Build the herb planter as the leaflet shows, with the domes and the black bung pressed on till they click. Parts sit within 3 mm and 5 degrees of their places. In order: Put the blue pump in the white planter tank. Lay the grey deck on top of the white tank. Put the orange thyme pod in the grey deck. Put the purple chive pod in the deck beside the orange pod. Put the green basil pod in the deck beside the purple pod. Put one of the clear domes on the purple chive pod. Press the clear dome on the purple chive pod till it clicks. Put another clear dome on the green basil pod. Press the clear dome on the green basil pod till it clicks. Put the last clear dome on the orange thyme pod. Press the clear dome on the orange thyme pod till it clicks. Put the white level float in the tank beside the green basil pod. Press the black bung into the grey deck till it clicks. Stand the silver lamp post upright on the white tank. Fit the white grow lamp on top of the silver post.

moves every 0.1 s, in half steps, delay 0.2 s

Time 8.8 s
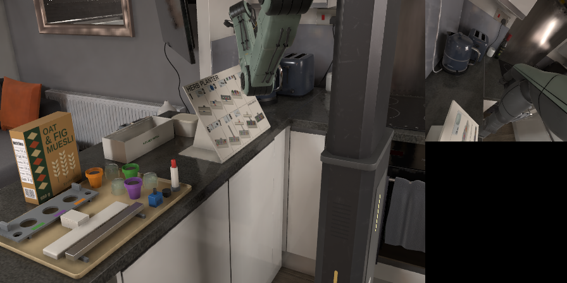C521 R548580676502599511579492560081t520487647i520621650m508553590r487548580e536575578

hold
hold
hold
hold
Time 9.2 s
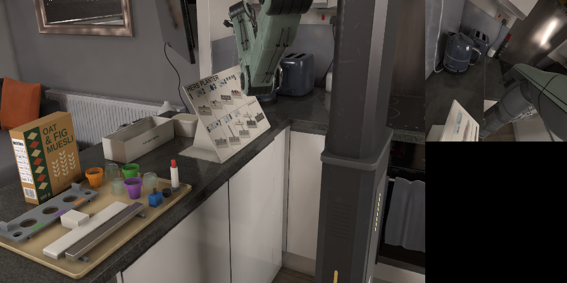C521 R548580676501599511579492561081t520487647i520621650m508553590r487548580e536575578

hold
R501500498499496502500t500503501i500498500
R498500493499492504500t500506501i500494500
R497500489500486506500t500509501i500492500
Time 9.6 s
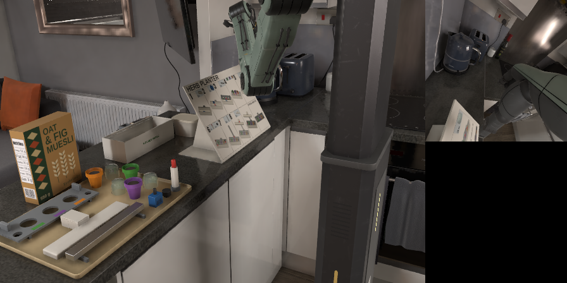C521 R548580676501599511579493561081t520487647i520621650m508553590r487548580e536575578

R496500484500478508500t500510500i500493499
R498500479499472510500t500510500i500493499
R498498472500470513500t500511500i500492500
R493498467502468515500t500511500i500490500
